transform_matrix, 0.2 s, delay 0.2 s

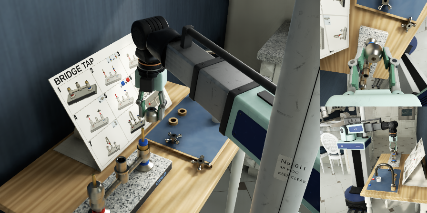R 309 561 184, 0 0 -100, 27 -96 0, 40. Camera -357 144 724, 72 42 -55, 51 -86 0
matrix: 0.963 0.269 0.002 0.309 0.269 -0.963 -0.002 0.561 0.001 0.003 -1.000 0.184; gripper: 0.040

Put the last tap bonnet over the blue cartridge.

matrix: 0.643 0.766 -0.008 0.260 0.766 -0.643 0.001 0.556 -0.004 -0.006 -1.000 0.192; gripper: 0.001
